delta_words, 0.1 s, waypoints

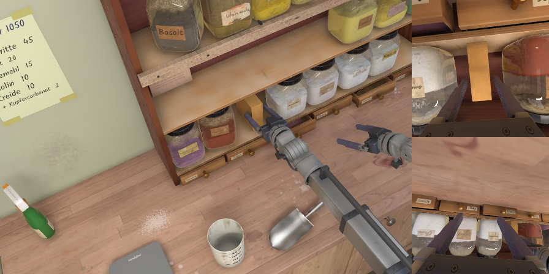R 336 1110 866, -52 50 69, -80 0 -60, 80. L 35 1041 940, -41 21 88, -91 0 -42, 61. Camera 1184, -10 77 63, 99 13 0

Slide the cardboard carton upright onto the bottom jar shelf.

R up 1 tipaway 0 L right 12 near 26 tipaway 0
